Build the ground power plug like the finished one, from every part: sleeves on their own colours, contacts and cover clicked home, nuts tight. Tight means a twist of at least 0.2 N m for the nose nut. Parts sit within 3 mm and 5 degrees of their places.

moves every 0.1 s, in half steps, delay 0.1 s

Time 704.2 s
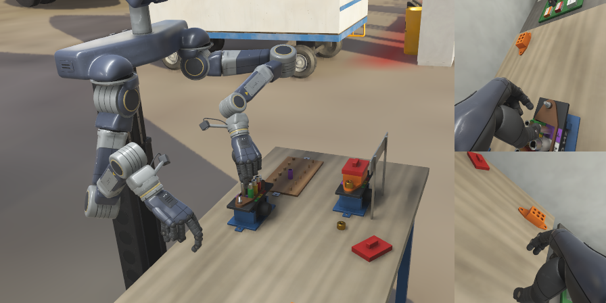C524 R459665496500600500588500453069t515505625i524588626m506589626r490540566l479539560e397664549 L499668577500600500471500596014t513473623i515432626m506456574r490459565l478461559e540597662

hold
L506532503t504501502
L507510505t504501502e499506507
Re500502496 L508484507t504501502e500484513
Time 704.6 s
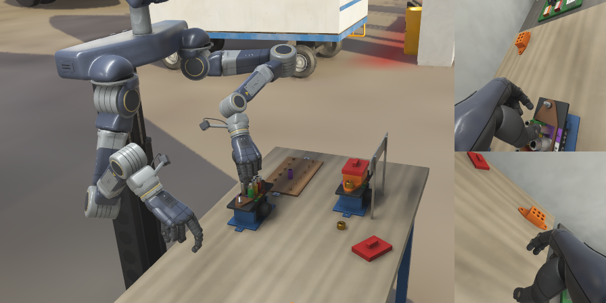C524 R459665496500600500588500453069t515505625i524588626m506589626r490540566l479539560e397664549 L499668577500600501471499596014t513474623i515432626m506456574r490460566l478461559e540597661

L512456518e500464534
L519440540t499500500
L534466566
L548502583t498500499
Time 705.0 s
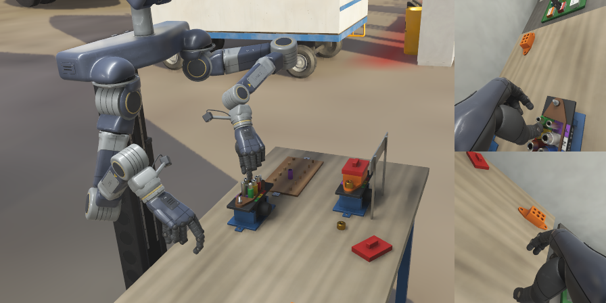C524 R460665495500600500589500454069t515505625i524588626m506589626r490540566l479539560e397664548 L503660580500600500470500595015t517475625i515432626m506456574r490460566l478461559e540590668

L553522589e470484616
L554526587
L555526584
L553526585
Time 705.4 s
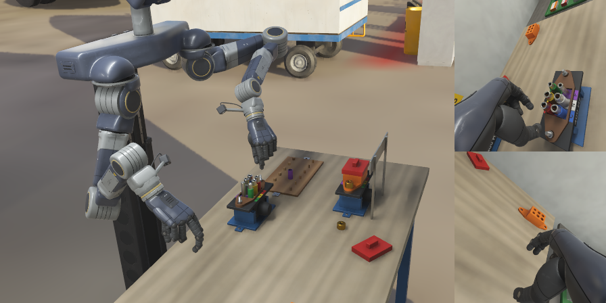C524 R459665496500600500588500453069t515505625i524588626m506589626r490540566l479539560e397664549 L514663599501600499470501596015t515475624i515432626m506456574r490460566l478461559e534586694

L554524587
L552524588e444474565
L552526588e446486556
L553526585e452488546
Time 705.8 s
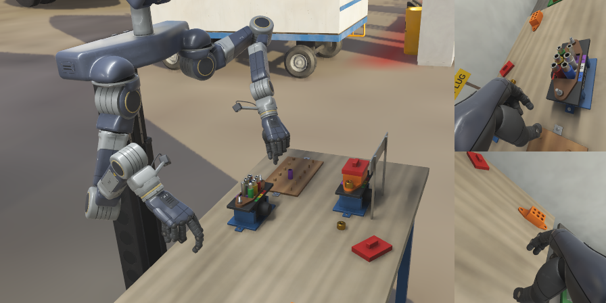C524 R459665496500600500588500453069t515505625i524588626m506589626r490540566l479539560e397664549 L526669618501600499470501595015t515475624i515432626m506456574r490460566l478461559e521579711

L553526581e451516552
L550526575e441560564
L537538564e452576549
L527554549e471570527
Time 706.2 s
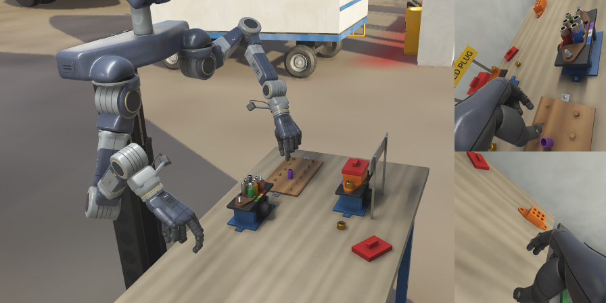C524 R459665496500600500588500453069t515505625i524588626m506589626r490540566l479539560e397664549 L537674634500600499470501595015t515475624i515432626m506456574r490460566l478461559e509584724

L516556530e490554510
L507546512
L501528502
hold
